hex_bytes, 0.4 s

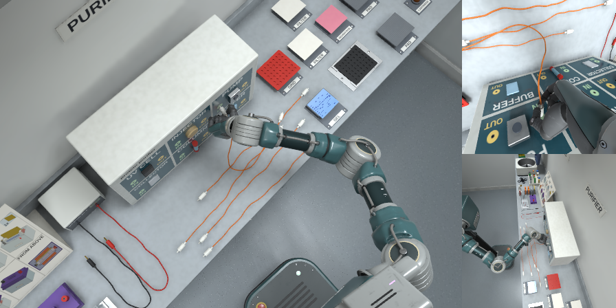R -12 1291 508, -17 43 89, -42 78 -46, 0, tips 23 37 105, 18 58 108, 6 45 62, -10 43 55, -22 42 50. Base. Camera 1483, 1 96 28, 100 -1 0

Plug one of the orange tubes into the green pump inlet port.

7D97D582E800800800FFF7F080280D8057EB7F5800800800800800800800800800800800800
